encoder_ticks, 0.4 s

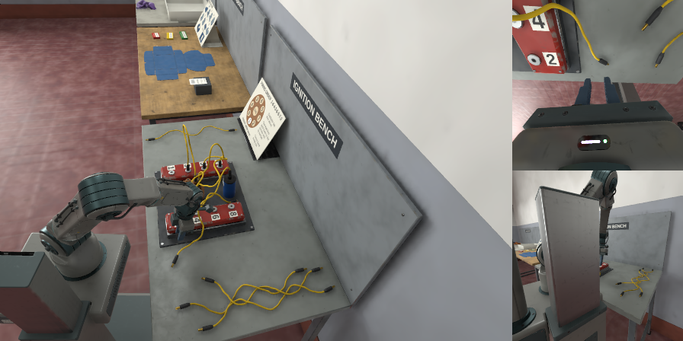R joints 120 35 58 125 -34 55 -150, 164 -329 164, -8 22 -97, -93 -37 -1, 24. Torso joints 563. Base. Camera -518 -511 1210, 70 -8 -71, -3 -100 9
3410,2442,2708,3474,1667,2674,336,24,563,0,0,2048

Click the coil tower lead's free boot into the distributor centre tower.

3299,2575,2632,3492,1463,2721,219,24,561,0,0,2048
